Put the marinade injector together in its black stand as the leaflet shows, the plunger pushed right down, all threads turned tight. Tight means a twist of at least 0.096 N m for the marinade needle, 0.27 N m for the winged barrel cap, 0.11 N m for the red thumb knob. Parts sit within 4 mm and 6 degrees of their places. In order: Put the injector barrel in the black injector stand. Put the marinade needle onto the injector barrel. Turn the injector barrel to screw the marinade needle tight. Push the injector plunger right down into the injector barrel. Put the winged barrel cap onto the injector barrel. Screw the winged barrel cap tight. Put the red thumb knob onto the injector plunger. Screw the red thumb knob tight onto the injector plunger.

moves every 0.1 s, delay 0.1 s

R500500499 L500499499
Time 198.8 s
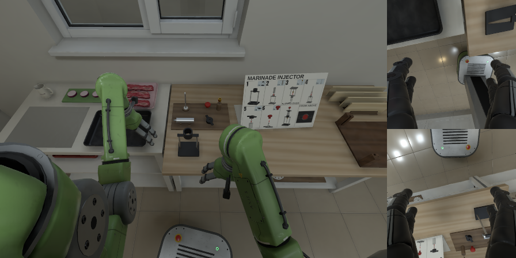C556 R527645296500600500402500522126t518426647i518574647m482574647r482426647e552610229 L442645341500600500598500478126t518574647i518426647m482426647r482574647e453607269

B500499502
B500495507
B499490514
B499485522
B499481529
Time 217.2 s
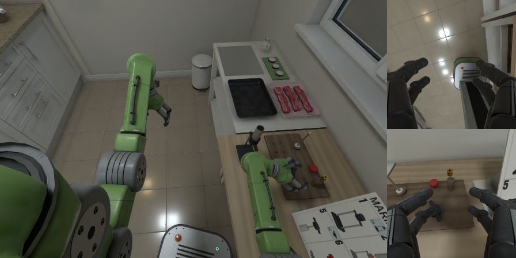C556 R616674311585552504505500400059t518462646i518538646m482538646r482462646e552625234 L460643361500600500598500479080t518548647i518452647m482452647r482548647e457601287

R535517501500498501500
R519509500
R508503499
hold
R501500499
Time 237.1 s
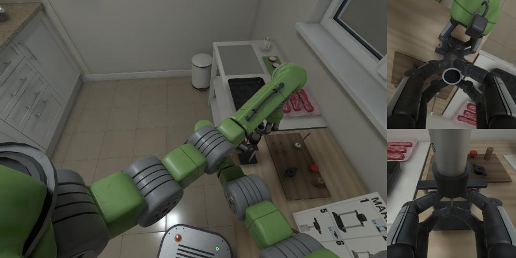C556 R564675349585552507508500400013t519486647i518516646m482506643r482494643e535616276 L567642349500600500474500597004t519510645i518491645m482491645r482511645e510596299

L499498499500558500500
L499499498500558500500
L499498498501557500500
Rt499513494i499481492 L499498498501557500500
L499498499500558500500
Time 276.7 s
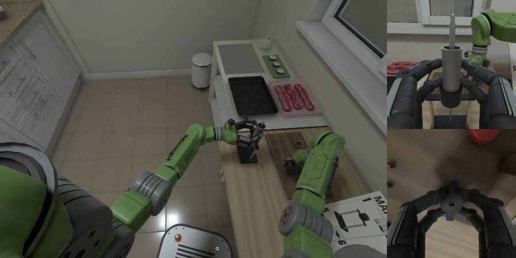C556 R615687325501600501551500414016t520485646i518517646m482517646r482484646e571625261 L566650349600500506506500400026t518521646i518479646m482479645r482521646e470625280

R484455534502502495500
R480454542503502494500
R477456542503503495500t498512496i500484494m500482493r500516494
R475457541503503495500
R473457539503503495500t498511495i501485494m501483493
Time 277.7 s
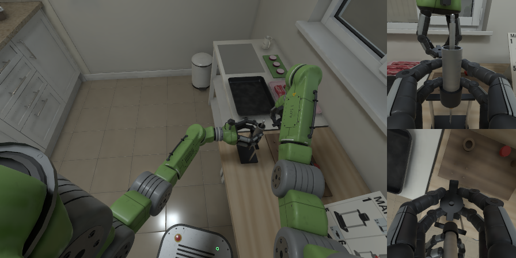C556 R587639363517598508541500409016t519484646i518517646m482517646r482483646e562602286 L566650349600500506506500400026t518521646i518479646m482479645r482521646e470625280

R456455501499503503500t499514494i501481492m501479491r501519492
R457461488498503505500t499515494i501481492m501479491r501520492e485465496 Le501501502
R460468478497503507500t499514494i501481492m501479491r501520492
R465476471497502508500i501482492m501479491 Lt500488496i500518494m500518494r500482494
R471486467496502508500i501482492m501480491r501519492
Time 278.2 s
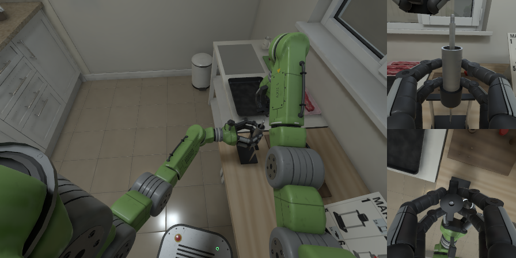C556 R565621357509599505537501407015t520485646i518517645m482517646r482484646e555589282 L566651349600499506506500400026t518521646i518479646m482479645r482521646e470626280

R477496467496501508500t498513495i501482493m501480492r501518492
R483505471496501507500e498493477 Le501501501
R490509482i501483493m501480491r501518492e499498487
R496509493i501483494m501481492r501518493e500503497
R500507498499500501500i501483494m501481492r501517493e501503501
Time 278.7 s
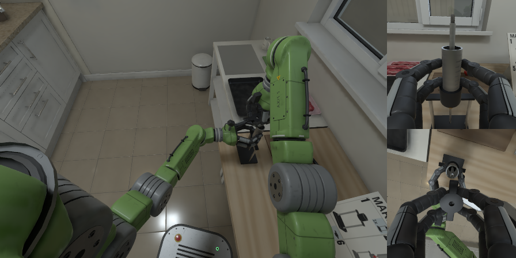C556 R557622346501600501535501406016t519484646i518517645m482517646r482484646e553587273 L566651349600500506506500400026t518521646i518479646m482479646r482521646e470627280

Ri501484493m501481492r501517493
Rt499512495i501484493m501481492r501517493
Ri501484494m501482493r501516494
Ri501484494m501482493r501516494
R499500499i501484494m501482493r501517494
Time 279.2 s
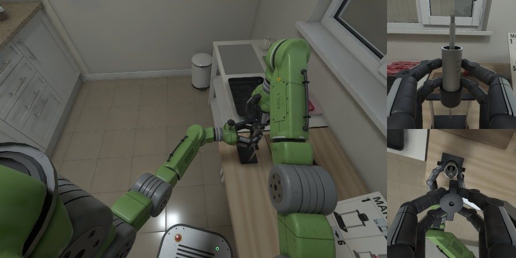C556 R557623346500600500535500406016t519484646i518517646m482517646r482484646e554587273 L566651349600500506506500400026t518521646i518479646m482479646r482521646e470627280

Ri501484494m501482493r501517493
R500499499500496500500i501484494m501482493r501517493
R506500501500477500500i501485494m501482493r501517493
R513501503501456499500i501485494m501482493r501516493e505498503
R516501504501446499500i502485494m502482493r502516493e506500504
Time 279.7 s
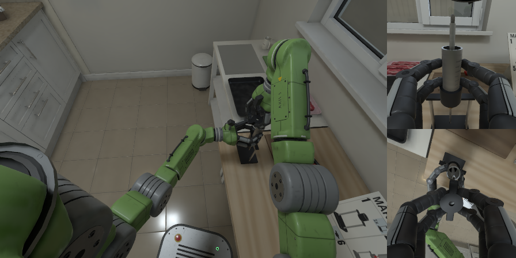C556 R561623347500600501571500429016t519484646i518517646m482517646r482484646e555586273 L566650349600500506506500400026t518521646i518479646m482479646r482521646e470627280

R516501505501444500500i502485494m502482493r502516493e507500505
R516501505501443500500i502484494m502482493r502516494e507498506
R514503504501447500500i502484494m502482493r502517494e506499506
R509507502501467499500i502484494m502482493r502517494
R503511499501487500500i502484494m502482493r502517493
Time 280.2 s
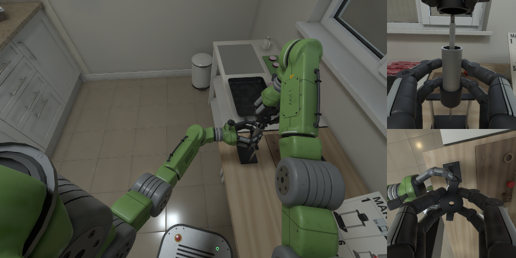C556 R567626349500600501600500501016t519484646i518517646m482517646r482483646e557586275 L566651349600500506506500400026t518521646i518479646m482479646r482521646e470627280

R500512498i502484494m502482493r502517493
R499510499t498512495i502485494m502482493r502517493
R499506499i502485494m502482493r502516493
R499502499500500499500i502485494m502482493r502516493
Ri502485494m502482493r502516494
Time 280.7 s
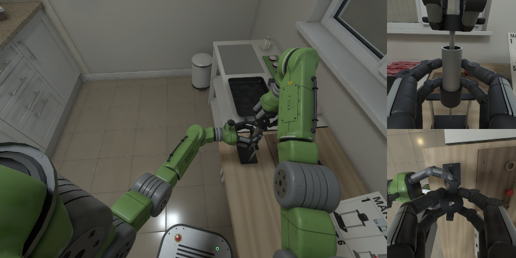C556 R567630349500600501600500504016t519484646i518517646m482517646r482484646e557589275 L566651349600500506506500400026t518521646i518479646m482479646r482521646e470627280

Ri502484494m502482493r502516494
Ri502484494m502482493r502516494
Ri502484494m502482493r502516494
Ri502484494m502482493r502516494
R499499499i502484494m502482493r502516494
R498499499i502484494m502482493r502516494
Ri502484494m502482493r502516494
R499500499i502485494m502482493r502516494
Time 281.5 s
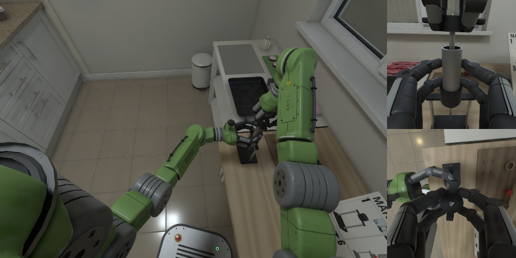C556 R567630349500600501600500504016t519484646i518517646m482517646r482484646e557589275 L566651349600500506506500400026t518521646i518479646m482479646r482521646e470627280

R499502499i502485494m502482493r502516494
R499503499i502485494m502482493r502516494
Ri502485494m502482493r502516494
Ri502484494m502482493r502516494
Ri502484494m502482493r502516494
R500499498i502485494m502482493r502516494
Ri502485494m502482493r502516494
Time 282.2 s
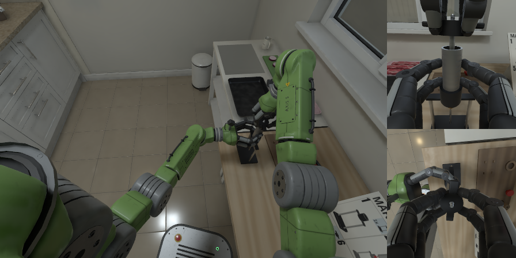C556 R567631349500600501600500504016t519484646i518517646m482517646r482484646e557590275 L566651349600500506506500400026t518521646i518479646m482479646r482521646e470627280

R500499499500499500500i502485494m502482493r502516494
R500502499500492500500i502485494m502482493r502516494
R500506498500486500500i502485494m502482493r502516494
R501508498500489500500i502485494m502482493r502516494
R500508498i502485494m502482493r502516494
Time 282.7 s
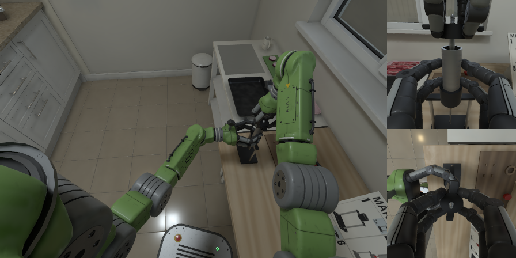C556 R567634349500600501598500517016t519484646i518517646m482517646r482484646e557591274 L566651349600500506506500400026t518521646i518479646m482479646r482521646e470627280

R500508499i502485494m502482493r502516494
R499507499i502485494m502482493r502516494
Ri502485494m502482493r502516494
Ri502484494m502482493r502516494
Ri502484494m502482492r502516493
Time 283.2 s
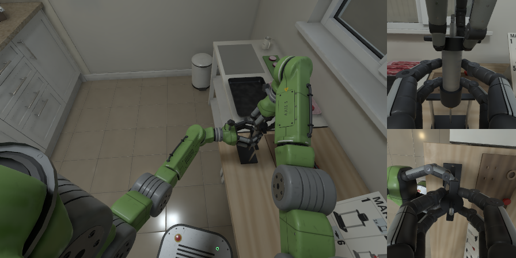C556 R567636349500600501598500518016t519484646i518517646m482517646r482484646e557592274 L566651349600500506506500400026t518521646i518479646m482479646r482521646e470627280

Ri502484494m502482492r502516493
Ri502484494m502482493r502516494
R500500498i502484494m502481493r502516494
R501499498t499513494i502483493m502481492r502517493
R501499499i502483493m502481492r502517493
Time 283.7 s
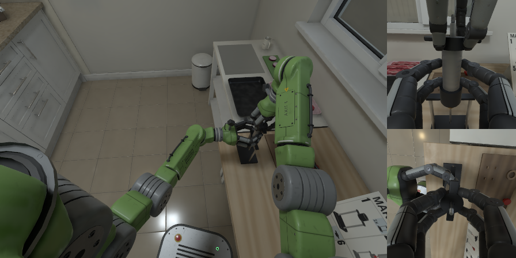C556 R568636349499600501598500518016t519485646i518517646m482517646r482484646e558592274 L566651349600500506506500400026t518521646i518479646m482479646r482521646e470627280

R500499500i502483494m502481492r502517494
R499499500i502483493m502480492r502517493
R498499499t498514494i502482492m502479491r502518492
Ri502482492m502479491r502518492
R498499498i502482492m502479491r502518492
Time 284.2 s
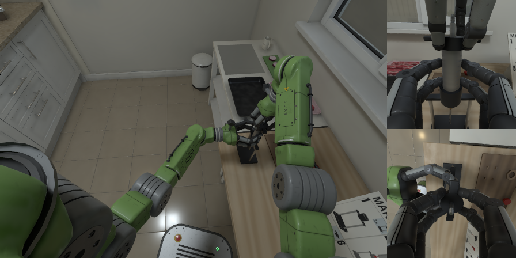C556 R567636349500600501598500518016t519485646i518517646m482517646r482484646e557592274 L566651349600500506506500400026t518521646i518479646m482479646r482521646e470627280

Ri502482493m502479491r502518493
R499500498i502482493m502479491r502518493
R500499498i502482493m502479491r502518493
R501499498i502482492m502479491r502518492
Ri502482492m502479491r502518492
R501500499i502482493m502479491r502518493
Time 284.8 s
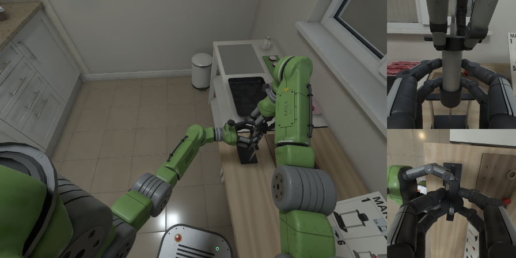C556 R567636349500600501598500518016t519485646i518517646m482517646r482484646e557592274 L566651349600500506506500400026t518521646i518479646m482479646r482521646e470627280

R500500500i502482493m502479491r502518493
R499501499i502482493m502479491r502518493
Ri502482492m502479490r502518492
R499500499i502482492m502479490r502518492
Ri502482493m502479491r502518493
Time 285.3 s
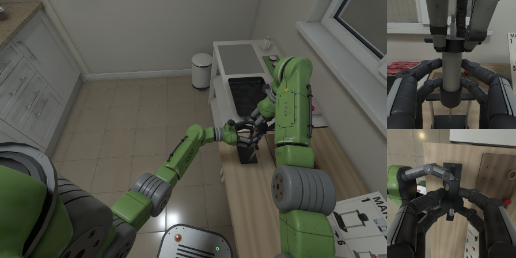C556 R567637349500600501598500518016t519485646i518517646m482517646r482484646e557592274 L566651349600500506506500400026t518521646i518479646m482479646r482521646e470627280

Ri502481492m502479491r502519492
Ri502481492m502478491r502519492
R499501499i502481492m502478491r502519492
R499502499500501500500i502481492m502478491r502519492
R500501498500505500500i502481492m502478491r502519492
R500500499500513500500i502481492m502478491r502519492
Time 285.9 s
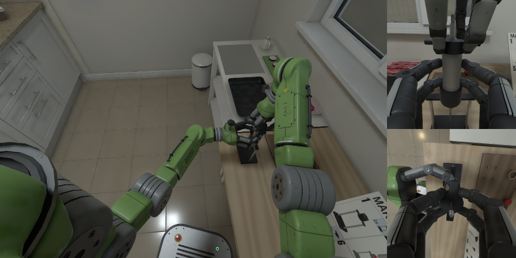C556 R567638349500600501599500515016t519485646i518517645m482517646r482484646e557593274 L566651349600500506506500400026t518521646i518479646m482479646r482521646e470627280

R500500499500531500500i502481493m502478491r502519493
R499499499500549500500i502482493m502478491r502518493
R499499498500557500500i502482493m502478491r502518493
R499500498500558500500i502482492m502479491r502518492e500508503
R500500499500558500500i502482492m502479491r502518492e500503502
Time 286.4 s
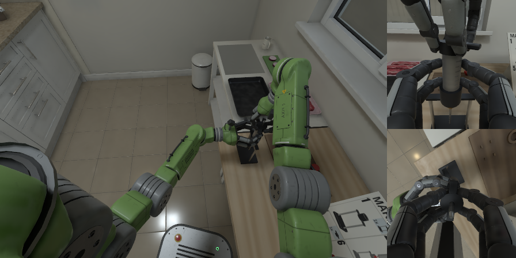C556 R567637349500600501578501437016t519484646i518517646m482517646r482484646e557597275 L566651349600500506506500400026t518521646i518479646m482479646r482521646e470627280

R500500499500558500500i502482493m502479491r503518493e500500502
R499500499500558499500i502482493m502479491r503518493
R499500499500558499500i503482493m502479491r503518493e500501503
R499499499500558500500i503482493m502479491r503518493e500496502 Le501498502
R500500498500559500500i503482493m503479491r503518493e500495501 Le501500501
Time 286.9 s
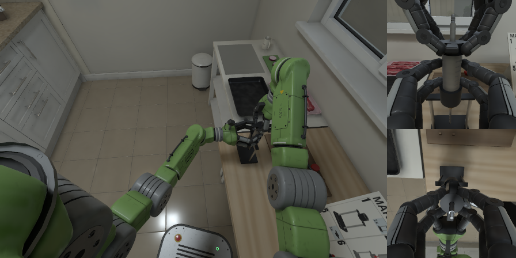C556 R567638349502600500483500401016t519485646i518517646m482517646r482484646e557598276 L566651349600500506506500400026t518521646i518479646m482479646r482521646e470627280

R500500498500559500500i503482493m503479491r503518493e501498503
R500499499500558500500i503482493m503479491r503518493e501499504
R499500499500558500500i503482493m503479491r503518493e501499503
R499500499500558500500i503482493m503479491r503517493e501497502 Le501500501
R499499498500558500500i503482493m503479491r503517493e501498503
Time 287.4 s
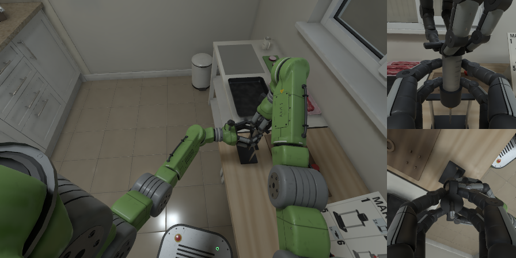C556 R567638349501600499405501468016t519485646i518517646m482517646r482484646e557597276 L566651349600500506506500400026t518521646i518479646m482479646r482521646e470627280

R500500498500558500500i503482493m503479491r503517493e501500503
R500500499500559500500i503482493m503479491r503517493e501499503
R499499499500558500500i503482492m503479491r503517493e501498502
R499500499500558500500i503482492m503479491r503517493e501500502
R500500498500558500500i503482492m503479491r503517493e501502502
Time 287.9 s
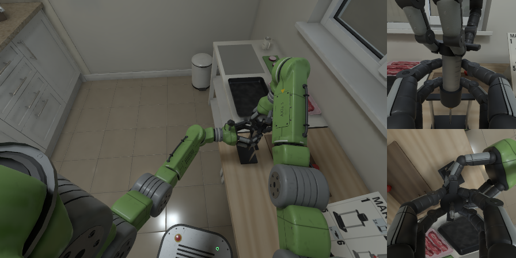C556 R567638349500600499419501559016t519485646i518517646m482517646r482484646e557596276 L566651349600500506506500400026t518521646i518479646m482479646r482521646e470628280

R500499498500559500500i503482493m503479491r503518493e501502501
R499499499500558500500i503482493m503479491r503518493e501501500
R499499499500558501500i503482493m503479491r503518493e501501500
R499500499500558501500i503482493m503479491r503518493e501503500 Le501497502
R500500499500558500500i503482492m503479491r503517493e500505501
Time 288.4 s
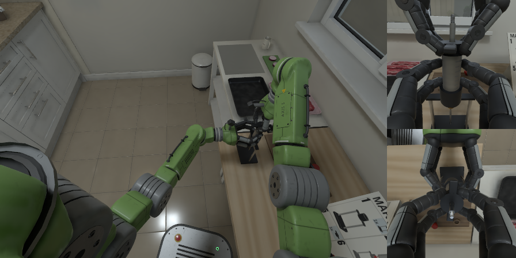C556 R567638349498600500522501597016t519485646i518517646m482517646r482484646e558597276 L566651349600500506506500400026t518521646i518479646m482479646r482521646e470627280

R500499498500559500500i503482492m503479491r503517493
R499499498500559500500i503482492m503479491r503517493
R499499499500554500500i503482493m503479491r503518493e500509503
R500500499500534500500i503482493m503479491r503518493
R500499499500513500500i503482493m503479491r503518493
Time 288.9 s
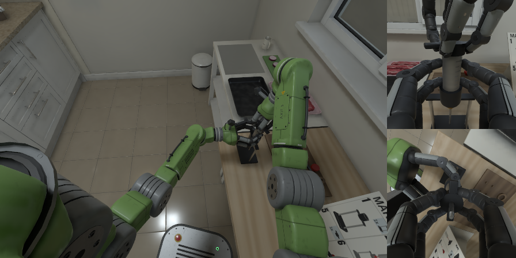C556 R567638349499600501592501540016t519485646i518517646m482517646r482484646e558601276 L566650349600500506506500400026t518521646i518479646m482479646r482521646e470627280

Ri503482493m503479491r503518493
Ri503482493m503479491r503518493
Rt499511496i502486495m502484494r502513495
Rt500504499i501495499m501494499r501505499
R499498498500499500500t500499500i500501500m500501500r500499500
R499491498500498500500i500501500m500501500r500499500
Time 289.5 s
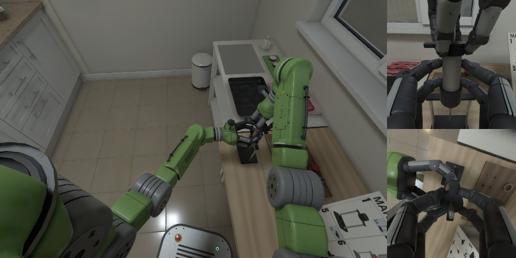C556 R567637349499600500592501539019t519483647i518519646m482519647r482482646e558601276 L566650349600500506506500400026t518521646i518479646m482479646r482521646e470627280

R499485499501494500500t500499499i500501499m500502499r500499499
R500484500501475500500t500498499i500501499m500502499r500498499
R500490499500455500500t500494500i500505500m500505500r500495500
R500495498500445500500t499491501i500508501m500508501r500491501
R500498499500443500500t499492501i500507501e500484498 Le501501501
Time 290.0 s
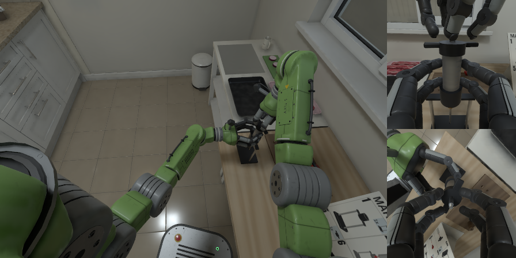C556 R567632349498600500548501588032t519475646i518524646m482525647r482476646e558594276 L566650349600500506506500400026t518521646i518479646m482479646r482521646e470627280

R499499499500443500500m500504500
R499499499500443500500t500498500i500503500r500497500
R499500499500443500500
R499499499500443500500e500498502 Le501496503
R499499499501442500500
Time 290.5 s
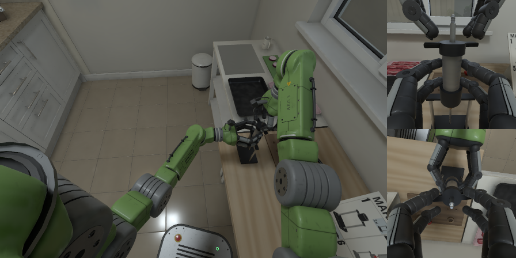C556 R567633349499600499458501591039t518472647i518528646m482528646r482472646e558589276 L566651349600500506506500400026t518521646i518479646m482479646r482521646e470627280

R500499499501442500500e500501502
R500499499500443500500e500502503
R499499499500443500500
R499499499500443500500e499498500
R499499498500443499500e499502501 Le501497502
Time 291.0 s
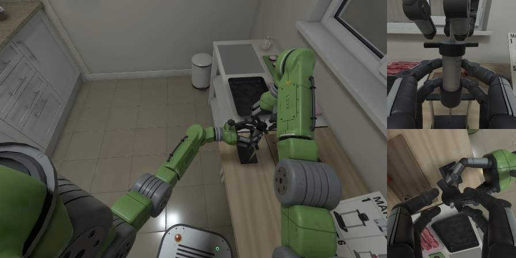C556 R567632349500600498400500497040t518472647i518528646m482528646r482472646e557587276 L566650349600500506506500400026t518521646i518479646m482479646r482521646e470627280

R499499498500442499500e499504501
R499499499500443500500
R499500499500443500500e500500499
R500499499500443500500e500502499
R500499499500443500500e500505500 Le500500501
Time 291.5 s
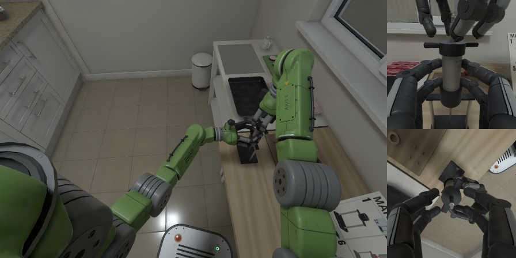C556 R568631349502600499453500412040t518472647i518528646m482528646r482472646e557588275 L566650349600500506506500400026t518521646i518479646m482479646r482521646e470627280

R499499499500443500500
R499500498500442500500e500502499 Le501498502
R499499498500442500500e501504500 Le501497502
R500499499500443500500e501502499
R500499499501443500500e501500499
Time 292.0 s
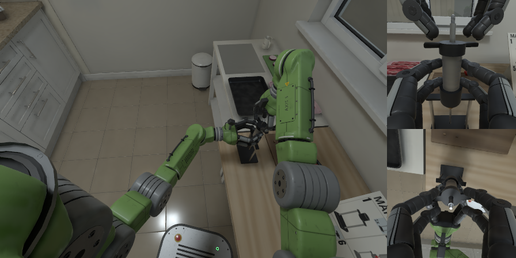C556 R567632349501600501544500410040t518472647i518528646m482528646r482472646e557589274 L566650349600500506506500400026t518521646i518479646m482479646r482521646e470626280

R500500499500442500500e501502500
R499499499500442500500e501501501
R499499499500443500500e501499501
R500500499500447500500
R500508498500466500500
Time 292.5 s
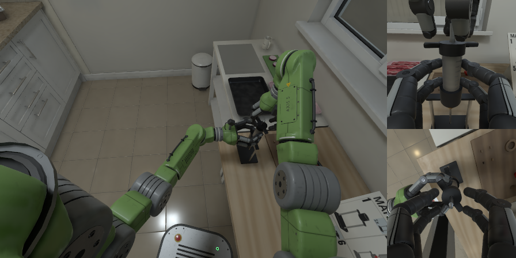C556 R567632349500600501600500493040t518472647i518528646m482528646r482472646e557588274 L566650349600500506506500400026t518521646i518479646m482479646r482521646e470626280

R499514498500491500500
R499512499500521500500
R499506499500545500500
R500501499501556500500
R499500499501557500500
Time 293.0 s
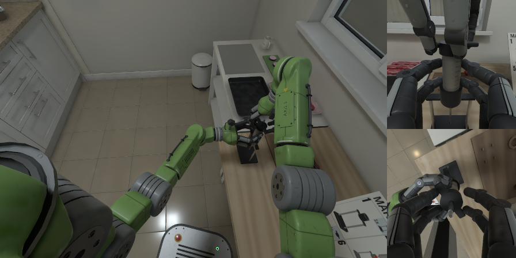C556 R567637349500600502582501443040t518472647i518528646m482528647r482472646e557594274 L566650349600500506506500400026t518521646i518479646m482479646r482521646e470626280

R499500499500557500500
R499500499500558500500e500504505
R500500499500557500500
R499500499500557500500e500500504
R500500499500558500500e500497503 Le500502501
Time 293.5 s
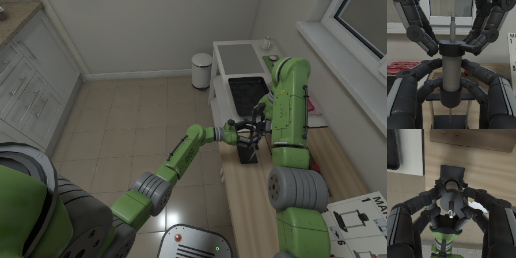C556 R567638349501600501502501400040t518472647i518528646m482529647r482472646e557598275 L566651349600500506506500400026t518521646i518479646m482479646r482521646e470626280

R499499499500557500500e500496502
R500499498500557500500e500498504
R500499499500557500500e501498504
R500500499500557500500m500498500e501498503
R499499499500557500500t501501500e501497503
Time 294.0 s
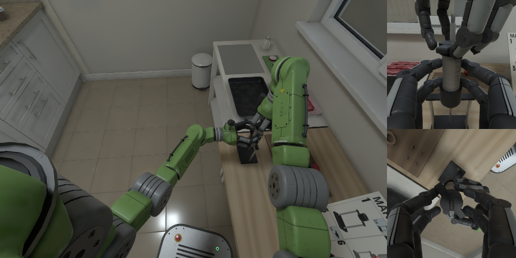C556 R567638349501600499409501458040t518471647i518528646m482529647r482472646e557596276 L566651349600500506506500400026t518521646i518479646m482479646r482521646e470627280

R499499499500557500500e501500503
R500500499500558500500t500502500e501501503
R500500498500557500500e501500502
R499499498500557500500e501498502
R499499499500558500500t500501499m500498500e501499501
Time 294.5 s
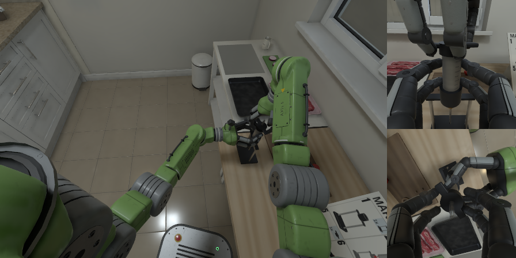C556 R567638349500600498413501549040t518472647i518528646m482528647r482472646e557596276 L566651349600500506506500400026t518521646i518479646m482479646r482521646e470626280

R500499499500558500500e501501502
R500500499500557500500e501502501
R500500499500557500500e501501500
R499499498500558500500e501501499
R499499498500558500500e500502498
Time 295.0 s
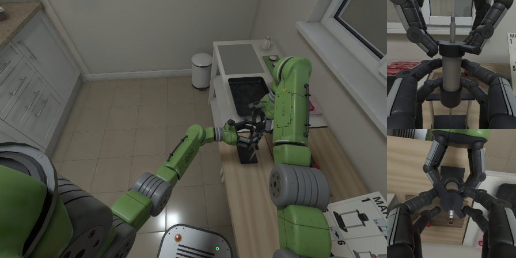C556 R567638349499600499510501599040t518472646i518528646m482528647r482472646e558596276 L566651349600500506506500400026t518521646i518479646m482479646r482521646e470626280

R499499499500557500500
R500499499500557500500m500497499e501507501
R500499499500557500500t500501500
R499499498500554500500
R499499499501534500500
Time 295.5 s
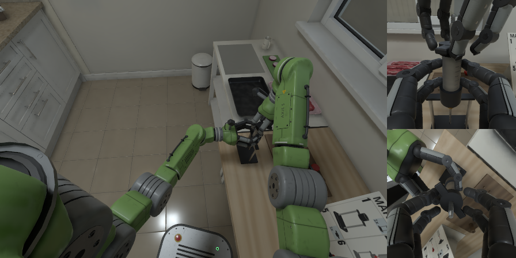C556 R567637349499600501589501546040t518472646i518528646m482528647r482472646e558600276 L566650349600500506506500400026t518521646i518479646m482479646r482521646e470626280

hold
R500499499500502500500
Rt501502500
hold
R499498498500496500500
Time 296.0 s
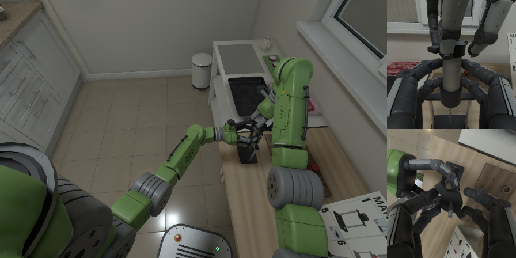C556 R567637349499600501591501542040t519472647i518528646m482528646r482472646e558601277 L566650349600500506506500400026t518521646i518479646m482479646r482521646e470626280

R499492498500477500500
R499486499500456500500t500501500
R500487499500445500500t499499500m500501500
R500491499500443500500e500479499 Le501501501
R500495499500443500500e500481498 Le500502501
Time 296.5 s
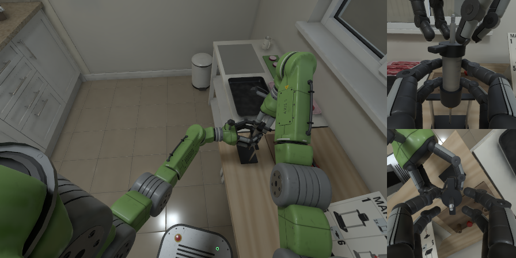C556 R568633349498600500538501593039t519473647i518528646m482527646r482472646e558593276 L566651349600500506506500400026t518521646i518479646m482479646r482521646e470627280

R499498499501443500500e499485499 Le500502501
R499500499501443500500e499492500 Li500518492m500517494r500482493e500502501
R499499499500443500500e500497502
R499499499500444500500
R499499499500443500500e500499502
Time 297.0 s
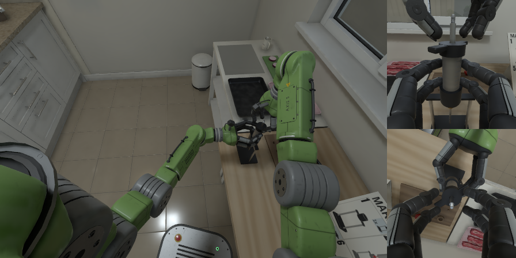C556 R567633349499600499431500572040t518472647i518528646m482527646r482472646e558589275 L566651349600500506506500400026t518521646i518479645m482479646r482521646e470628280

R499499499500443500500e499501502
R499499499500443500500e499502502
R500499499500443500500
R500499499500443500500e499503501 Le502494503
R499499499501444500500
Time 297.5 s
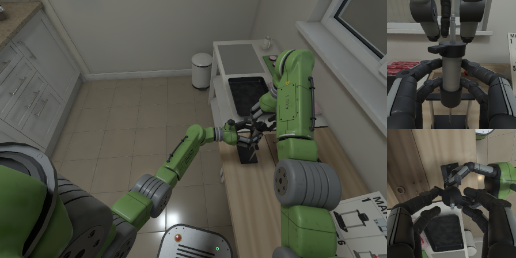C556 R567633349500600498401500487040t518472647i518528646m482527646r482472646e557589276 L566651349600500506506500400026t518521646i518479645m482479646r482521646e470628280

R499501498501447500500e499503500
R499508498500466499500
R499513499500490499500
R500512499500520500500
R500507499500543500500
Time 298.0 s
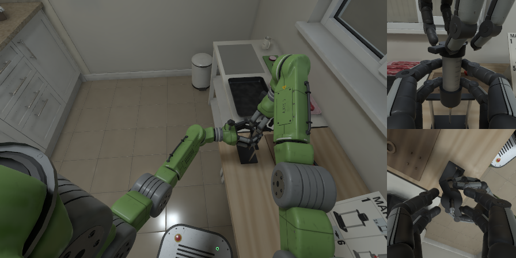C556 R567637349501600499409500458040t518472647i518528646m482528646r482472646e557592275 L566651349600500506506500400026t518521646i518479645m482479646r482521646e470627280

R500502499500553500500
R499500499500554500500e501507503
R499500499500554500500e501502502
R500500499500554500500e501500501
R500500499500555500500m500499501e501501501
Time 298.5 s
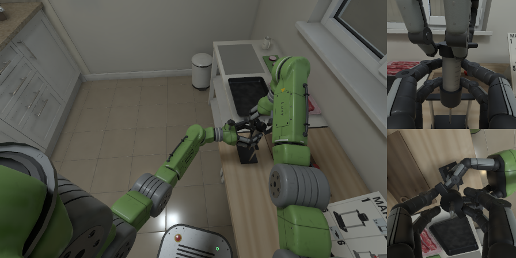C556 R567638349500600498415501553040t518472647i518528646m482529646r482472646e558595276 L566651349600500506506500400026t518521646i518479645m482479646r482521646e470627280

R500500499500555500500e501502501
R500500499500554500500e501503501 Le501498502
R500499498500554500500e501502501
R499499498500554500500e501501501
R499500499500555500500m500498499e500502500
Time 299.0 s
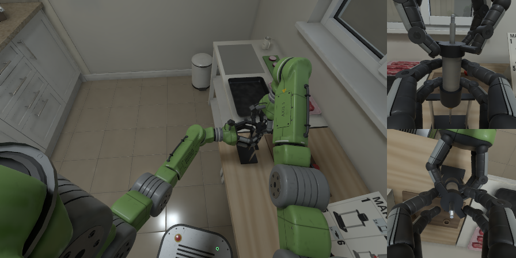C556 R567638349499600499499501600040t518472647i518528646m482529647r482472646e558596276 L566651349600500506506500400026t518521646i518479645m482479646r482521646e470627280

R499500499500555500500t501501500e500502500
R500499499500554500500
R500499499500554500500
R500498499500547500500
R500492499500508500500
